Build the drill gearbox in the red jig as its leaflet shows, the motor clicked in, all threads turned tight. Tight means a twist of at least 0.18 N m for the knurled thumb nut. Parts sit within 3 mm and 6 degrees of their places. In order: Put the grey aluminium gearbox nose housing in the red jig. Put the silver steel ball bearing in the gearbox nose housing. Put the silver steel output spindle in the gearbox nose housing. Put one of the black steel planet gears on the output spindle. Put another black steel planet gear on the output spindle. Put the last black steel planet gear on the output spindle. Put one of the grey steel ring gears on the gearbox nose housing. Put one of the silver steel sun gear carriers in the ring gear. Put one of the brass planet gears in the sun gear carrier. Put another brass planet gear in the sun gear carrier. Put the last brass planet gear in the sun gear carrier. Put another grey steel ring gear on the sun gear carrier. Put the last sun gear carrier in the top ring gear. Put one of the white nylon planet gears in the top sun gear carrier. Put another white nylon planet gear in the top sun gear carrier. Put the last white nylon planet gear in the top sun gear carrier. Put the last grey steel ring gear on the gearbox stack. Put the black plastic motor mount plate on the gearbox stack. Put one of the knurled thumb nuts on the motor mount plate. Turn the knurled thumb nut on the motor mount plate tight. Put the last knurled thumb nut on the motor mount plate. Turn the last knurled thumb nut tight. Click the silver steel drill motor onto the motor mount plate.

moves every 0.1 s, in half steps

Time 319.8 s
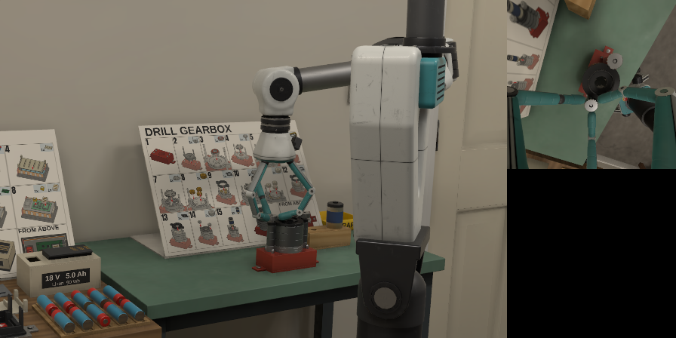C510 R513604658500600500551500414026t500481667i517509667m483510667e595516685

R500496497500364500500
R501496499500362500500
R503498497500362500500
R503498497500362500500
R501498496500362500500
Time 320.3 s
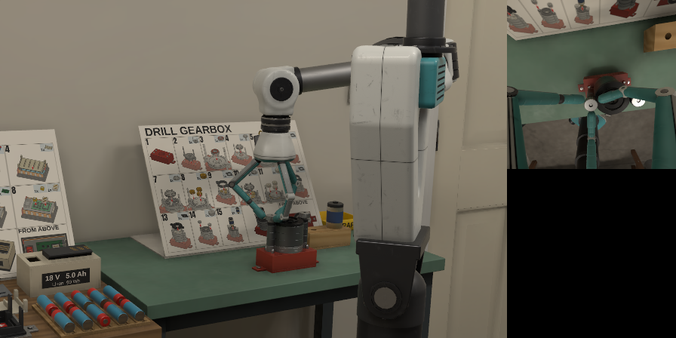C510 R513604658500600500600500499027t500480667i518510668m483510667e596517685

R500498497500362500500t500499500
R500498497500362500500
R500498497500364500500
R501496496500364500500
R501496496500364500500e510500498
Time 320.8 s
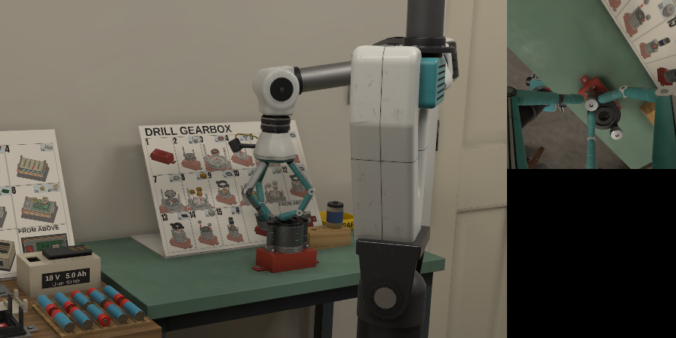C510 R513604658500600500554500584028t500479667i518510668m483510667e595516685

R503498497500362500500
R501498499500362500500
R501498499500362500500
R500496497500362500500
R500498497500362500500
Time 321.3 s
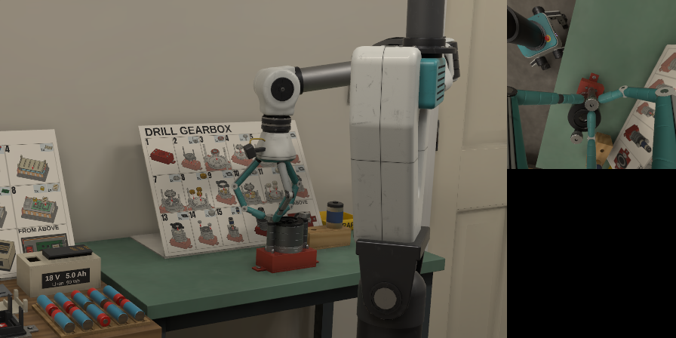C510 R513604658500600500455500590028t500479667i518510668m483510667e596516685

R500498497500362500500
R500498497500364500500
R503498497501364499500
R503498497501370499500e503504500
R501496496500408500500
